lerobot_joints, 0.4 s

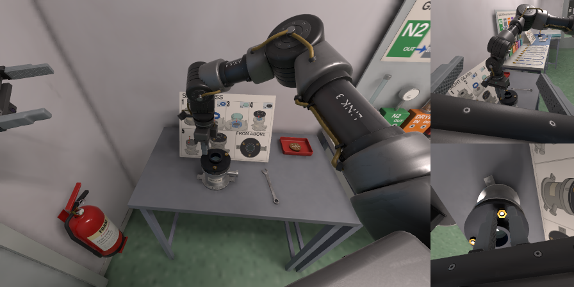R joints 109 11 -128 80 -59 24 -81, 604 -159 152, 0 0 -100, 87 -50 0, 18. L joints 64 41 -23 93 -63 41 -131, 554 180 476, 0 -100 4, -94 -1 -34, 110. Torso joints 760. Base. Camera 129 -28 641, 69 -25 -68, -34 -94 0
{"right_j1.pos": 108.8, "right_j2.pos": 10.7, "right_j3.pos": -127.8, "right_j4.pos": 79.7, "right_j5.pos": -59.4, "right_j6.pos": 24.0, "right_j7.pos": -80.8, "right_grip.pos": 17, "left_j1.pos": 64.2, "left_j2.pos": 41.5, "left_j3.pos": -22.9, "left_j4.pos": 92.5, "left_j5.pos": -62.5, "left_j6.pos": 41.3, "left_j7.pos": -131.2, "left_grip.pos": 100, "t1.pos": 759.8, "forward.pos": 0.0, "left.pos": 0.0, "turn_left.pos": 0.0}

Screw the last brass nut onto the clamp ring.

{"right_j1.pos": 109.6, "right_j2.pos": 10.4, "right_j3.pos": -129.5, "right_j4.pos": 80.3, "right_j5.pos": -57.5, "right_j6.pos": 24.8, "right_j7.pos": -136.9, "right_grip.pos": 17, "left_j1.pos": 64.4, "left_j2.pos": 41.5, "left_j3.pos": -22.9, "left_j4.pos": 92.5, "left_j5.pos": -62.6, "left_j6.pos": 41.3, "left_j7.pos": -131.1, "left_grip.pos": 100, "t1.pos": 758.4, "forward.pos": 0.1, "left.pos": 0.0, "turn_left.pos": 0.0}
